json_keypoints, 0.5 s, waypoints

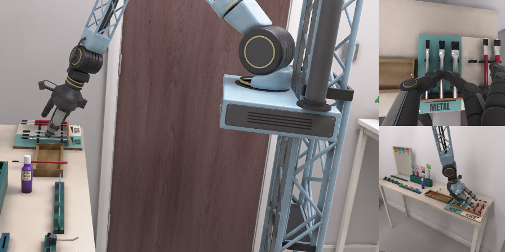R 727 -130 751, 40 1 -92, 25 -96 10, 0, tips 0 -8 174, 30 112 167, 0 8 176, -30 112 167. Camera 203 1550 1310, 3 -96 -28, -99 -7 11
{"arm": {"points": [679.8, -130.7, 861.2, 724.8, -120.3, 750.0, 729.8, -139.6, 752.0], "thumb": [0.0, -8.4, 173.8], "index": [30.3, 112.0, 166.5], "middle": [0.0, 7.7, 176.3], "ring": [-30.3, 111.7, 167.0]}}

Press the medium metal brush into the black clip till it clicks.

{"arm": {"points": [680.9, -131.0, 864.7, 724.7, -120.5, 753.0, 729.7, -139.8, 754.9], "thumb": [0.0, -14.4, 175.8], "index": [30.3, 122.2, 159.5], "middle": [0.0, 11.7, 177.3], "ring": [-30.3, 121.7, 159.6]}}
